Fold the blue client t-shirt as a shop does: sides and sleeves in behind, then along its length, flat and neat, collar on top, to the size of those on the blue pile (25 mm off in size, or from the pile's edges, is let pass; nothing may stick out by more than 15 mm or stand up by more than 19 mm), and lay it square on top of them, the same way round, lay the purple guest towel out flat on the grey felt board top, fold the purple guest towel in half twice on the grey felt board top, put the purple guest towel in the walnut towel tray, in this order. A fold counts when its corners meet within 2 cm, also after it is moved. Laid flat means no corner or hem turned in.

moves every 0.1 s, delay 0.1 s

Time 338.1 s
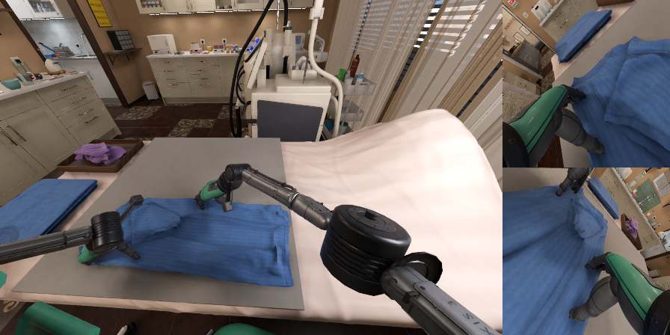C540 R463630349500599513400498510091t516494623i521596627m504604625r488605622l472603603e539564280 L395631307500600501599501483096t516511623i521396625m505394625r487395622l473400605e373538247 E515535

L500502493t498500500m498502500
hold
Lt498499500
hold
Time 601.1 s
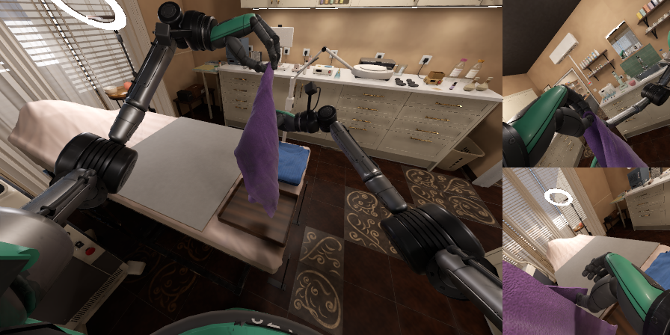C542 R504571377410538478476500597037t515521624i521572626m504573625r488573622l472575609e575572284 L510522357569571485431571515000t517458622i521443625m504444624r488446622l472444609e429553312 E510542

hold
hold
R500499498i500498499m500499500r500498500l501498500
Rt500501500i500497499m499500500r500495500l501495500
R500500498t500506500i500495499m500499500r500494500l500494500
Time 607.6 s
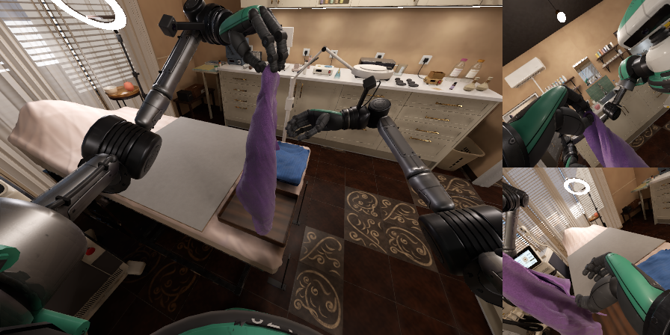C542 R534566364418538457454500589042t515519625i521575626m504575625r488575621l472578609e587567281 L510520342554571454447571546000t518457623i521443625m504444624r488448622l472445609e443547315 E510542

hold
hold
hold
hold
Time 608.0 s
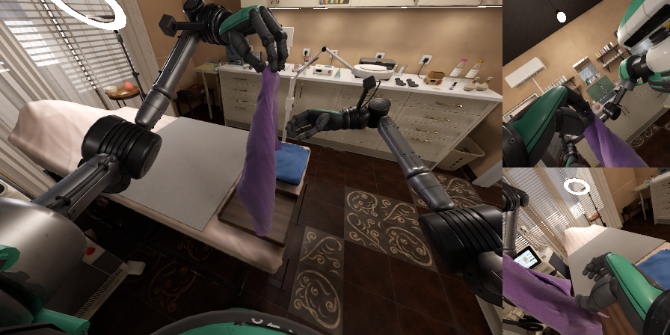C542 R534566364418538457454500589042t515519625i521575626m504575625r488575621l472578609e587567281 L510520342554571454447571546000t518457623i521443625m504444624r488448622l472445609e443547315 E510542

hold
hold
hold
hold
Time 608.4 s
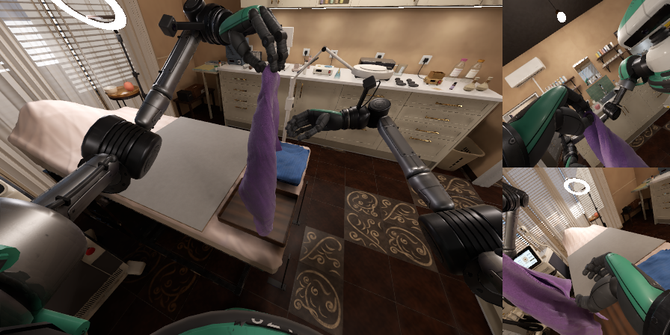C542 R534566364418538457454500589042t515519625i521575626m504575625r488575621l472578609e587567281 L510520342554571454446571546000t518457623i521443625m504444624r488448622l472445609e443547315 E510542

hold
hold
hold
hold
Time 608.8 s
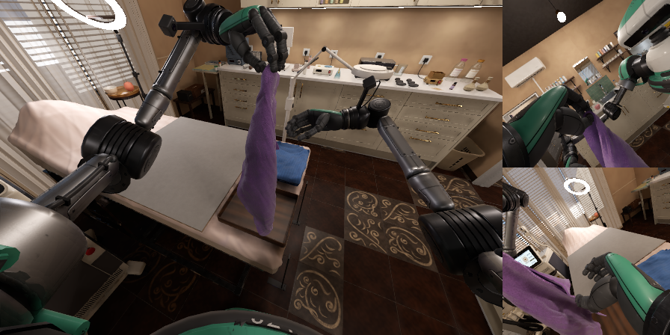C542 R534566364418538457454500589042t515519625i521575626m504575625r488575621l472578609e587567281 L510520342554571454446571546000t518457623i521443625m504444624r488448622l472445609e443547315 E510542

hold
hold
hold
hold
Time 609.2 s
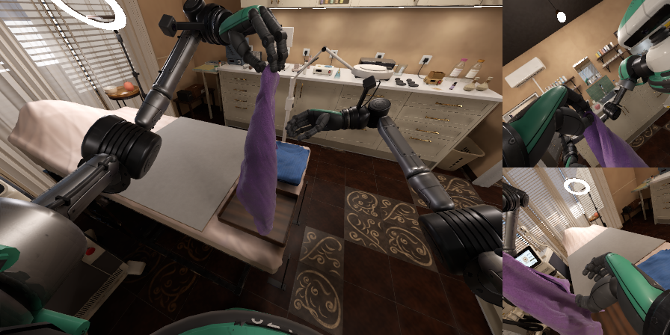C542 R534566364418538457454500589042t515519625i521575626m504575625r488575621l472578609e587567281 L510520342554571454446571546000t518457623i521443625m504444624r488448622l472445609e443547315 E510542

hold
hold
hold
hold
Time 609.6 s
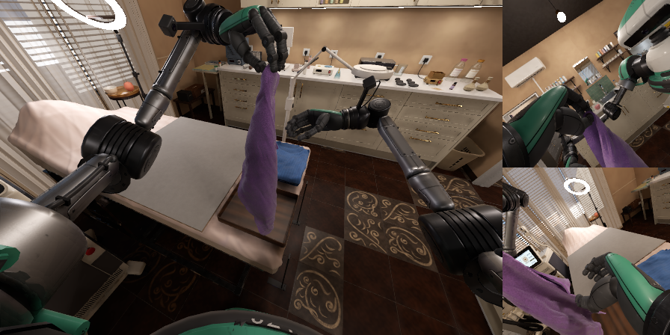C542 R534566364418538457454500589042t515519625i521575626m504575625r488575621l472578609e587567281 L510520342554571454446571546000t518457623i521443625m504444624r488448622l472445609e443547315 E510542

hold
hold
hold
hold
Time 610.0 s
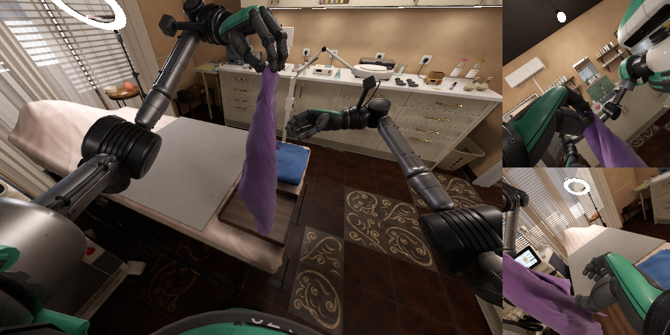C542 R534566364418538457454500589042t515519625i521575626m504575625r488575621l472578609e587567281 L510520342554571454446571546000t518457623i521443625m504444624r488448622l472445609e443547315 E510542

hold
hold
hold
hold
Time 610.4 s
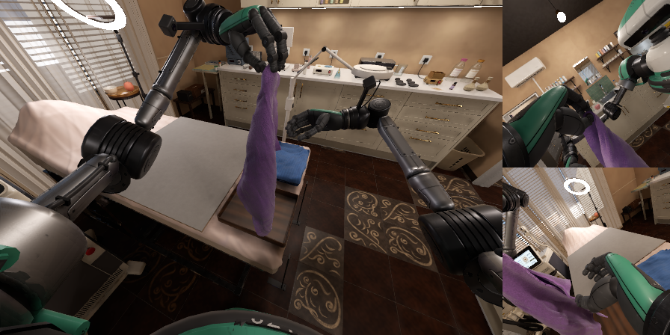C542 R534566364418538457454500589042t515519625i521575626m504575625r488575621l472578609e587567281 L510520342554571454446571546000t518457623i521443625m504444624r488448622l472445609e443547315 E510542

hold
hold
R499499497500501500500
R499499494500502500500t500501500i500499500m500499500r500499500l500499500
R498500490500504500500
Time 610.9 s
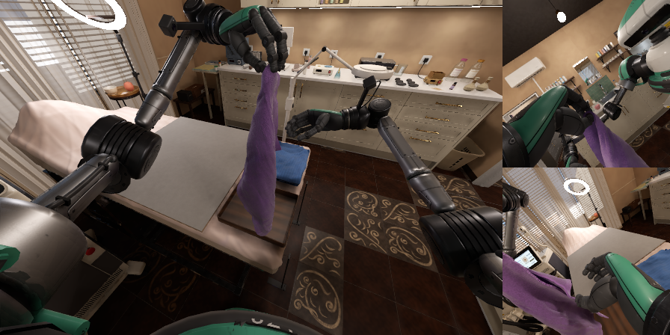C542 R534566363418538458455500589042t515519625i521575626m504575625r488575621l472578609e588568281 L510520342554571454447571546000t518457623i521443625m504444624r488448622l472445609e443547315 E510542

R497500486500506500500m500501500l500498500
R495500483500508500500t500501500i500499500m500499500r500499500
R493500482500509500500t500502500i500498500m500498500r500498500l500498500
R490500485500509501500t501505499i500497499m500499500
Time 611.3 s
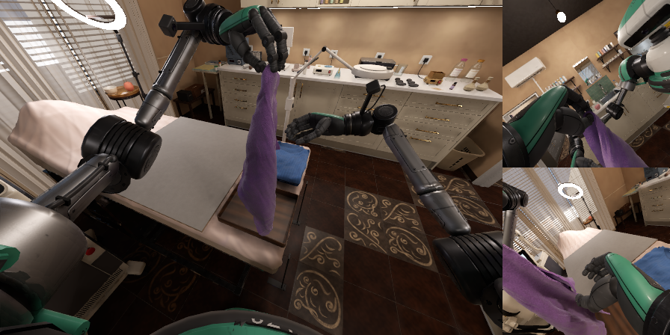C542 R532566358414538466463500593039t515520625i521574626m504574625r488574621l472576609e593574273 L510520342554571454447571546000t518457623i521443625m504444624r488448622l472445609e443547315 E510542

R487500490500509501500t500501500i500499500m500499500
R484501496500506500500
R482501500
R483500502
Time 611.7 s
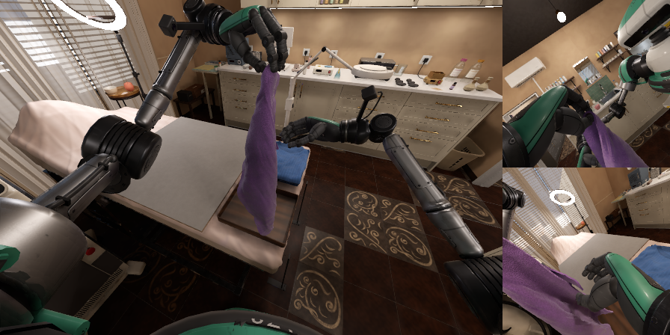C542 R526566355411538475473500596036t515521624i521572626m504573625r488573621l472575609e596579266 L510520342554571454446571546000t518457623i521443625m504444624r488448622l472445609e443547315 E510542

R485500502
R489501502
R493500501
R496499500
